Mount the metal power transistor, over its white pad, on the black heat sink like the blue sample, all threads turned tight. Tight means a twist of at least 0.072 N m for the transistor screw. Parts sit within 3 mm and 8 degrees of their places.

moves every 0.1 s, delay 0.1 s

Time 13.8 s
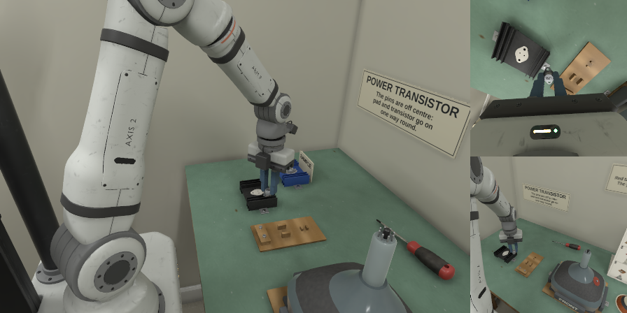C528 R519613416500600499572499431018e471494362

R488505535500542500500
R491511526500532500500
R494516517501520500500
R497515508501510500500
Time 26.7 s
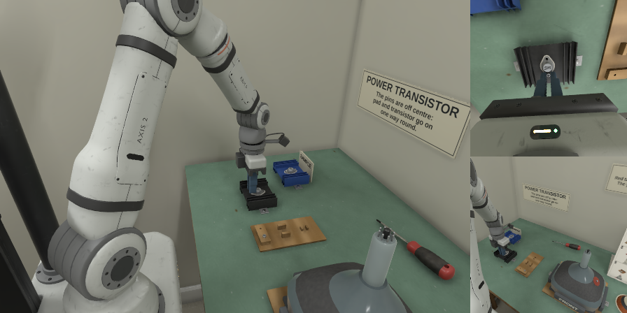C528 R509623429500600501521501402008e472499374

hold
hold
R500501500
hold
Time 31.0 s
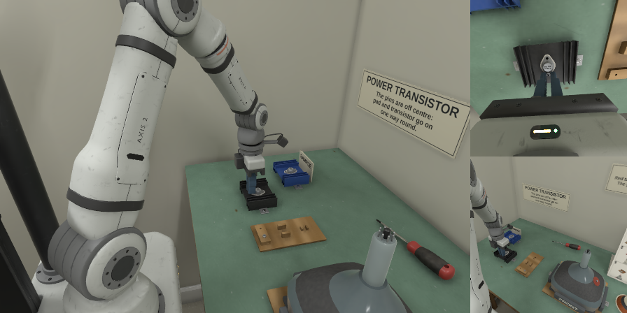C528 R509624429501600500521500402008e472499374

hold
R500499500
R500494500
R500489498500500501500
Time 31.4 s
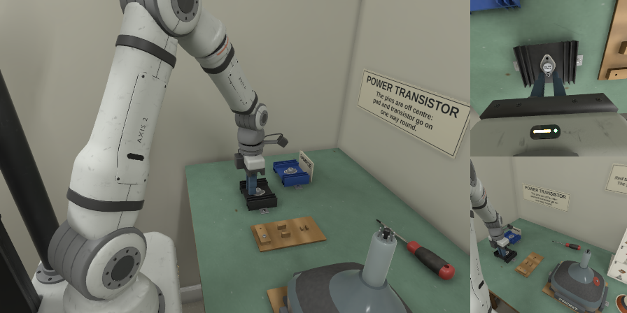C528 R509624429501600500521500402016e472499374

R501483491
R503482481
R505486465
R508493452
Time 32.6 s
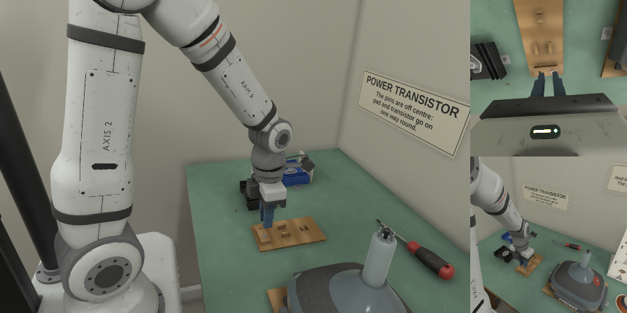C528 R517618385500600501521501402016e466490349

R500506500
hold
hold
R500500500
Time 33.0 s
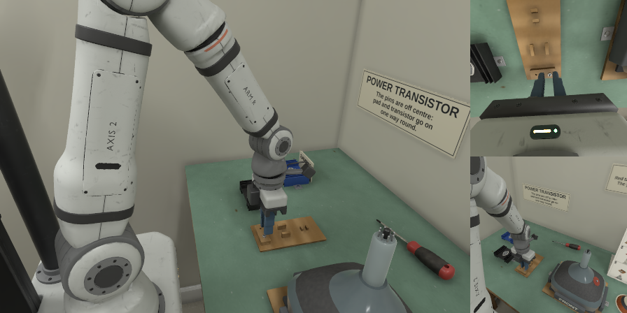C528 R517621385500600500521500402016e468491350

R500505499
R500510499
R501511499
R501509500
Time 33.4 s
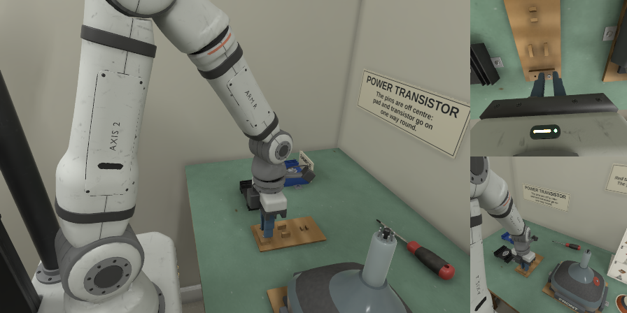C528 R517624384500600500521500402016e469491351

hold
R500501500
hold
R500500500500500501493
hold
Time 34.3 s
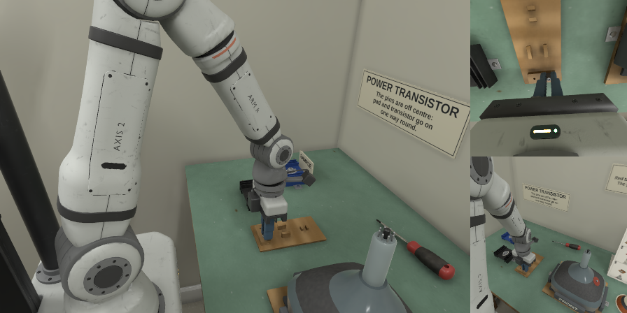C528 R517625384500600500521500402009e471492352

hold
hold
R500500500500500500497
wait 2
R500496500
R500491500
R499484500
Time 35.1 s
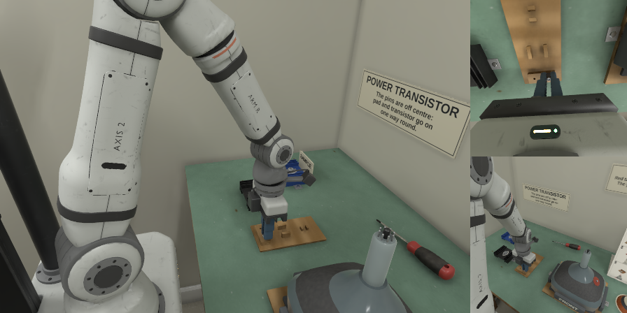C528 R517625384500600500521500402008e471492352

R500479501
R500478508
R501481519
R502488535
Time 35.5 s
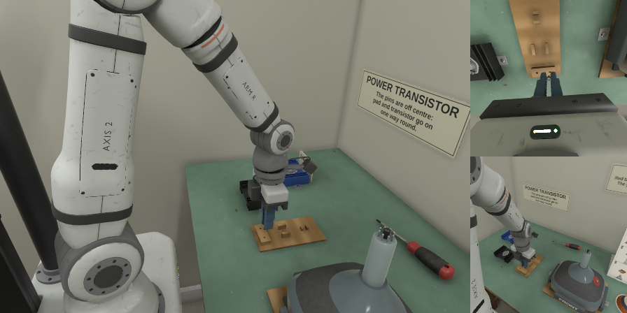C528 R517617386500600500521500402008e465490349

R503494550
R504498558
R504500560
R503503559
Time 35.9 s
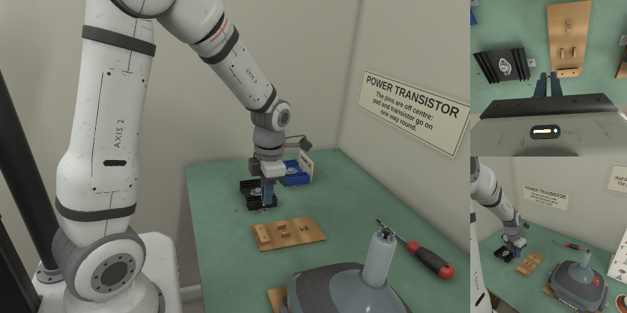C528 R518613405500600500521500402008e468492357

R503507556
R503513542
R502517526
R501516512
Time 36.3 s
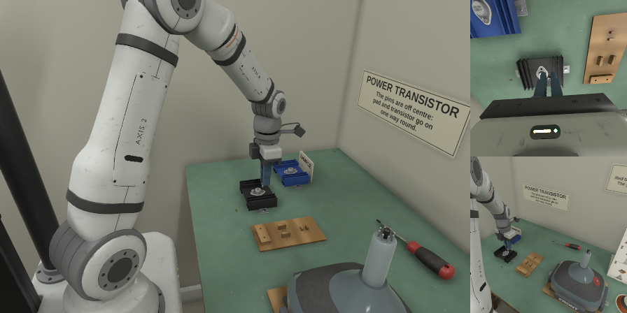C528 R519616428499600499522500402008e474499371

R500511504
R500505500
R500501500500500499500
hold
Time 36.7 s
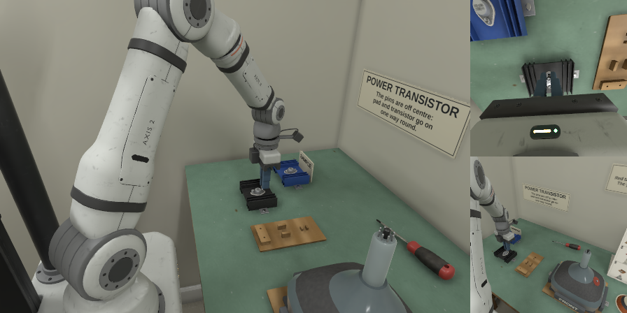C528 R519621431499600500521500402008e477501375

R500500500500500500500
hold
hold
R500502500
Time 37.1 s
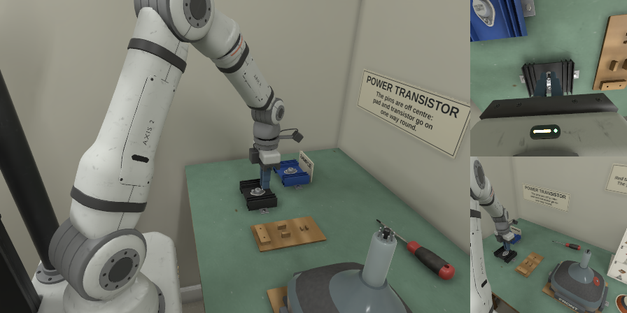C528 R519621431500600500521500402008e477501375

R500503500
R500503500
R500502500
R500502500
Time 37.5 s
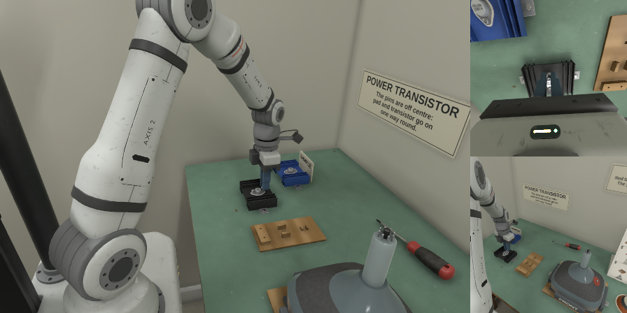C528 R519622431500600500521500402008e477502376

R500502500
R500502499
R500502500
R500502500
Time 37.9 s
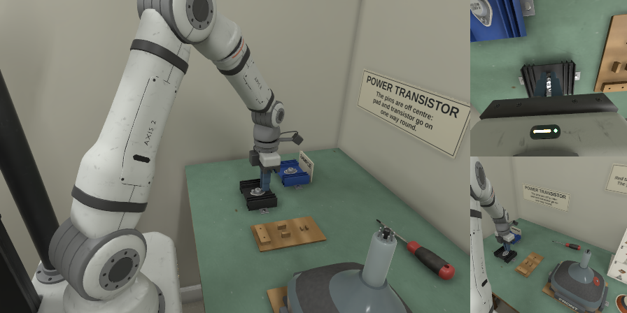C528 R519623431500600500521500402008e477502376

hold
R500500500
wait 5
R500500500500500500508
hold
hold
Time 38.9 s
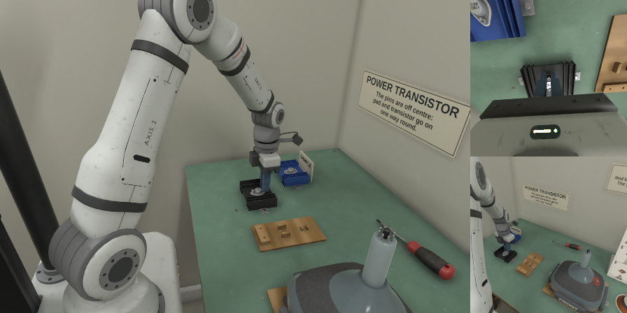C528 R519624431500600500521500402008e478502376

hold
R500498500
R500494500
R501489498
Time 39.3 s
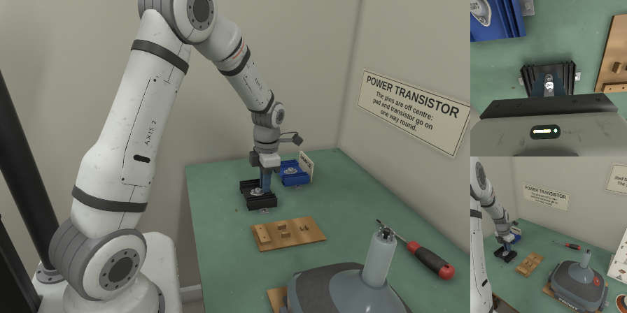C528 R519624431500600500521500402016e477502376

R505483495500498500500
R512480490500494500532
R523481481500490500500
R533485473500485499500
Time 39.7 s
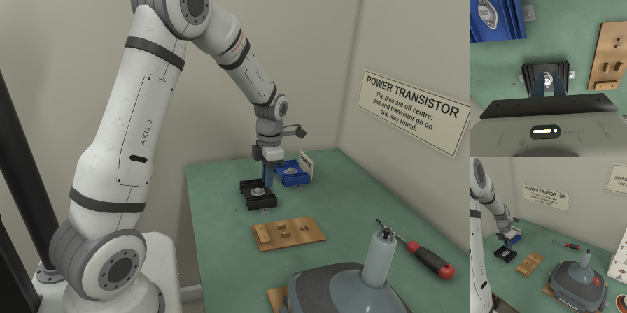C528 R521617429500600500525500403016e476500372

R540489467501480498500
R545493464503476496500
R548497463504472494500
R548499463505470493500
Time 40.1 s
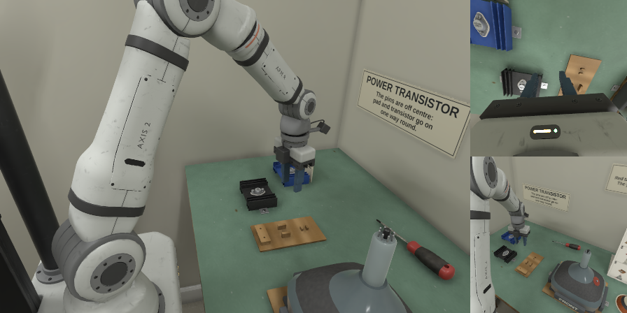C528 R538612416503600503552501414047e480498364

R548500463506470493500
R548500462507470494500
R548500463508469495500
R547499464508469495500
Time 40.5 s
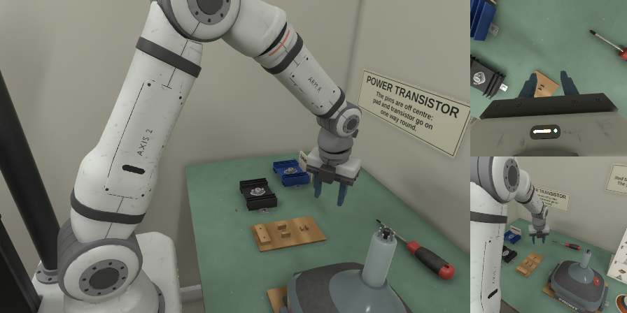C528 R560612400508598515584501445048e488499356

R546499463509470496500
R546499463509470497500
R546500463509469498500
R545500464509470500500
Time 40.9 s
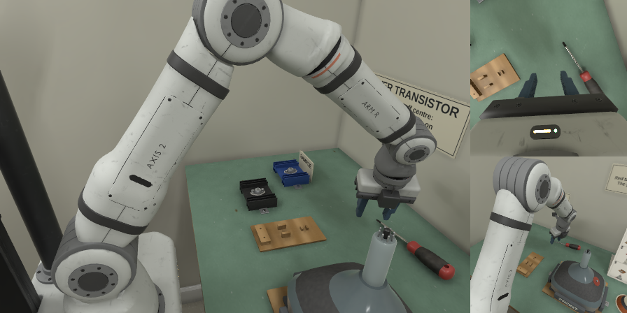C528 R580611384503595531599501487048e502506347

R543501464509472501500
R540503465508476501500
R534508470505483500500
R526510477502491500500
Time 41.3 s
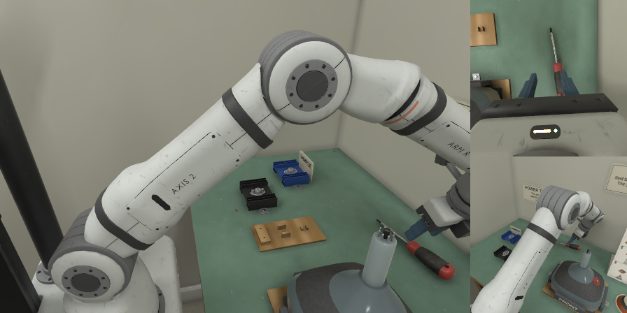C528 R599612368487590541596501529048e521522338

R517509486501497500500
R510506493
R504503497
hold
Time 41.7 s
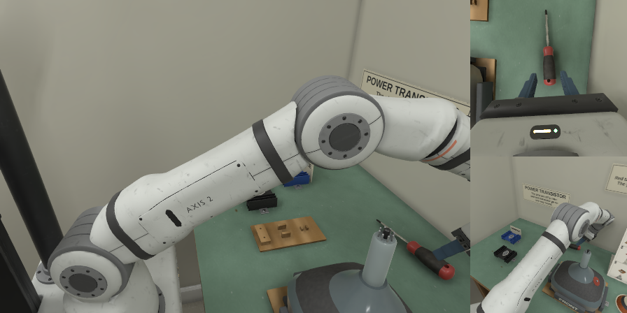C528 R608616361483589542593500537048e529533335

hold
hold
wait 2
R500499501
hold
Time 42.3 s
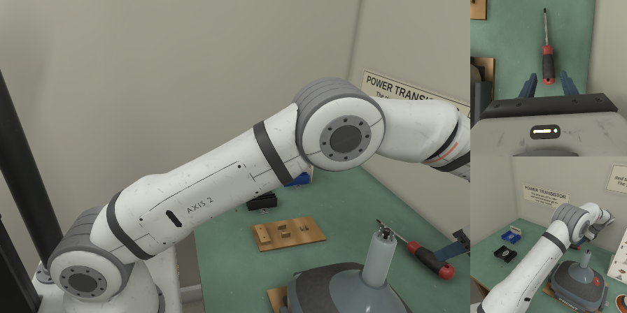C528 R608616361484589542593500536048e530533335

R500499500
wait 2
R499507501
R498515503500501500500
R498522503
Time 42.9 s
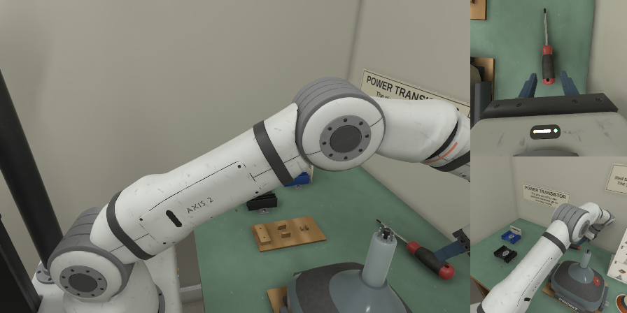C528 R608617362484589542593500536048e530534335

R499525502
R500522501
R500514500
R499506499
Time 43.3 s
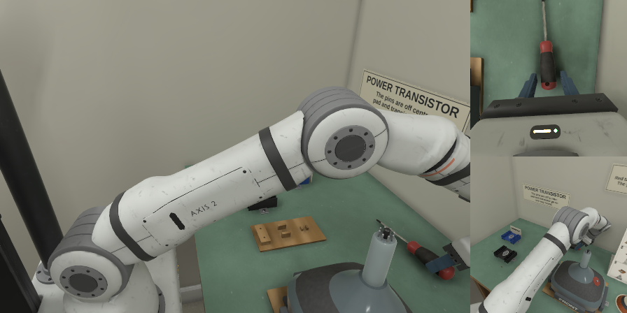C528 R608627363484589543594500535048e532537335

hold
R500500500
R500500500500501500497
R500500500
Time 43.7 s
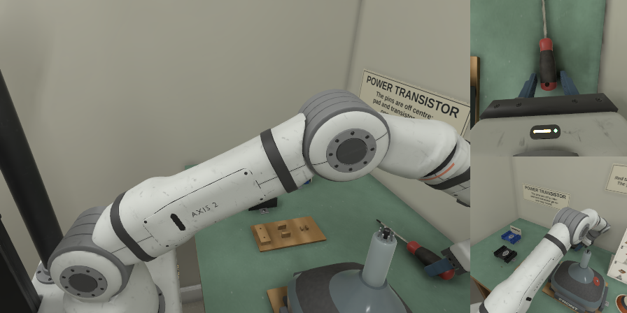C528 R608628362484589543594500535048e532537335

hold
R500499500500500500497
hold
R500500500500500500497
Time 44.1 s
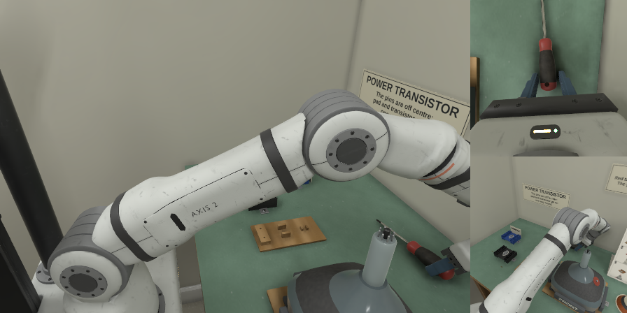C528 R608628362484589543594500535042e532537335

hold
R499500500500500500497
hold
R500499500500500500497
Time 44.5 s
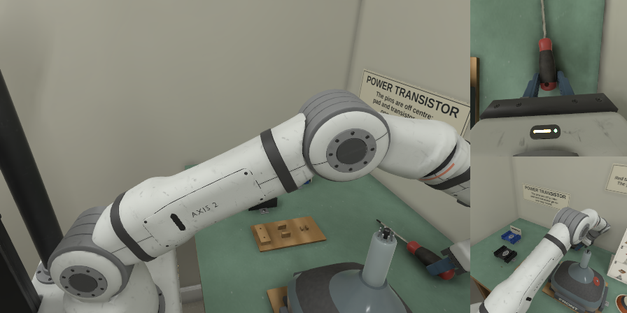C528 R608628362484589543594500535036e532537335

hold
R500500500500500500497
hold
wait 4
R500492501494500498500
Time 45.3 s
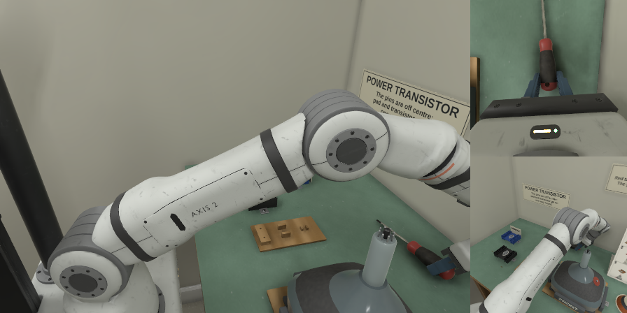C528 R608628362484589543594500535033e532537335

R499483502488500496500
R498470506481499493500
R497462508475499491500
R496457513472500490500
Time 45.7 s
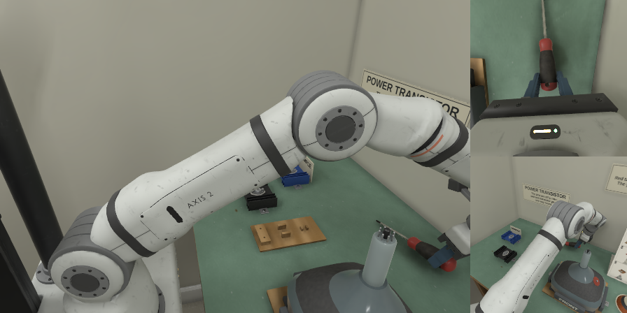C528 R607622363489596527594500535033e527530340

R494457517472500490500
R493460521472500490500
R491463525472500490500
R490466529472500490500
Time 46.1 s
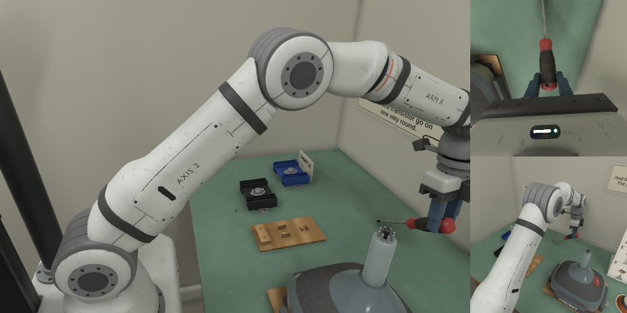C528 R605604370505599486594500535033e516519354

R489469532472500489500
R488474535472500490500
R488479538472500490500
R487485539472500490500
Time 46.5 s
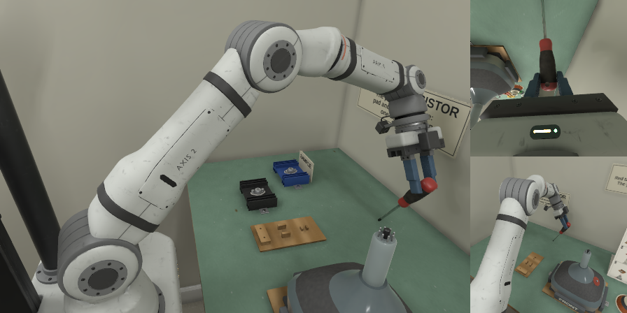C528 R599591384519583448594500535033e510519370

R487490538473500491500
R489496530479500493500
R493501520487500495500
R496503509497500499500
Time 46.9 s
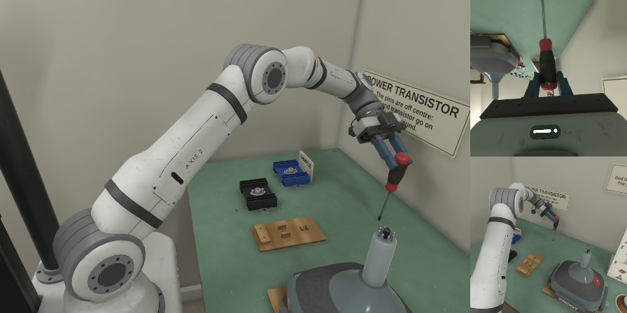C528 R594587400529555421594500535033e508530387

R499505502507500503500
R500505499517500506500
R500506499524500509500
R499507500527500510500
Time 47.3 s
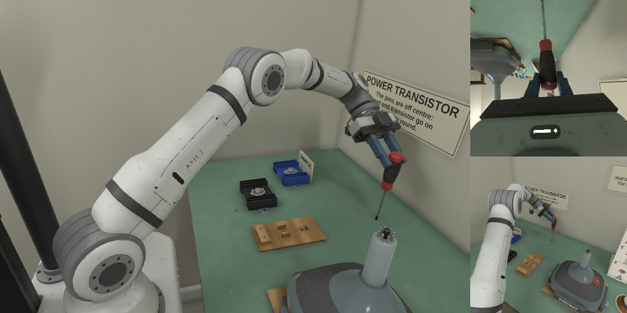C528 R593588402528561426594500535034e508530387

R500507501528500511500
R499507501529500511500
R500507501529500511500
R499506501528500511497
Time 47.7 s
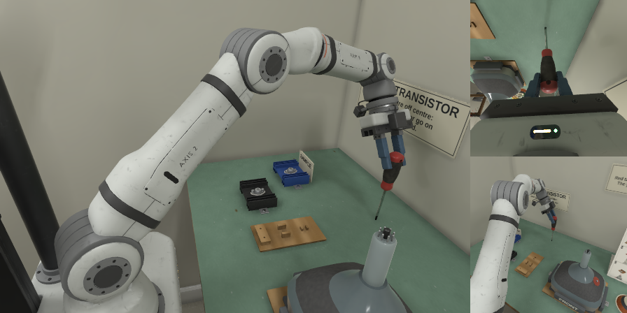C528 R593589403516589457594500535032e508521376

R500506502527500510500
R500505502522500508500
R500504501515500505500
hold
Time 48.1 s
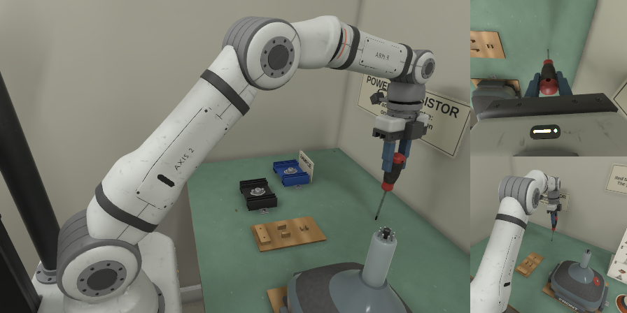C528 R593590403502600493594500535032e509517366

R500504501503500501500
hold
hold
hold
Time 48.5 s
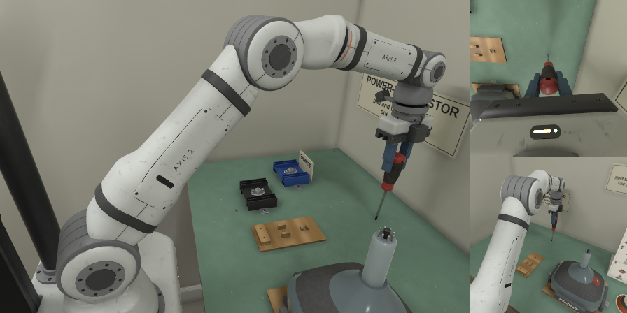C528 R593590403500600500594500535032e510517364

hold
R499504501
R498504503
R497503506
R497503507
R498502505
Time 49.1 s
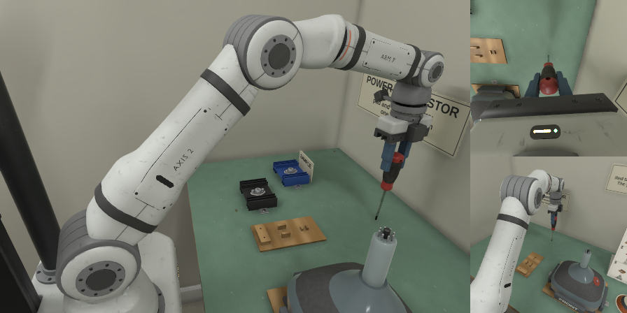C528 R592590404500600500594500535032e509516364

hold
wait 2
R499502500500500500490
R499502500500499500490
R498498500500499500490
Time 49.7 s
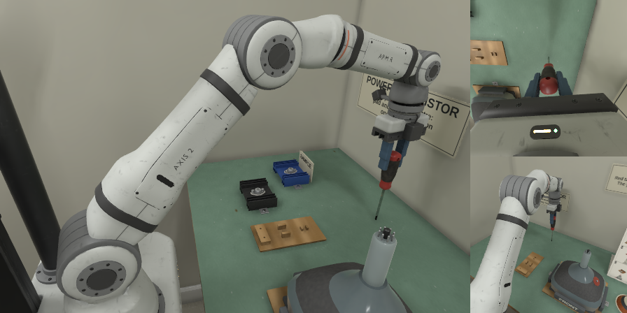C528 R592590406500600500594500534032e509516365

R496492501500497500500
R489479504500492500500
R479470507500485500500
R467471511500477500500
